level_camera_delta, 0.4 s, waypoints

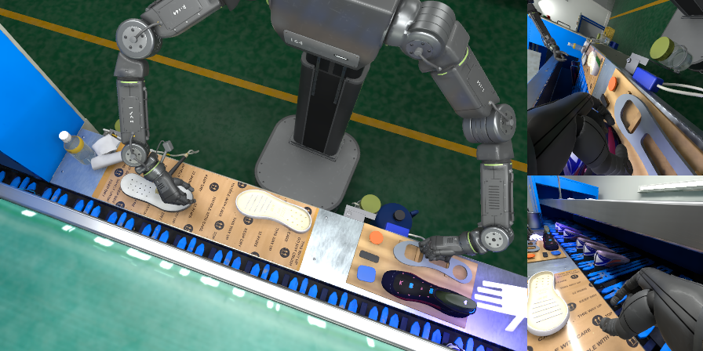R -233 1100 364, 57 82 5, 23 -10 -97, 12, tips 13 22 105, 13 57 105, 6 36 62, -8 33 55, -18 32 50. L 469 1193 198, -16 91 -40, 93 0 -37, 19, tips 13 -15 91, 14 -58 91, 5 -36 62, -8 -34 55, -18 -33 50. Base. Camera 1252, -2 93 36, 100 2 0

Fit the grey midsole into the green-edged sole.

R500500500500500500501t500500500i500500500m500500500r500500500l500500500 L500545501500500500495t501496500i500499501m500500501r500500500l500500501 B500500500
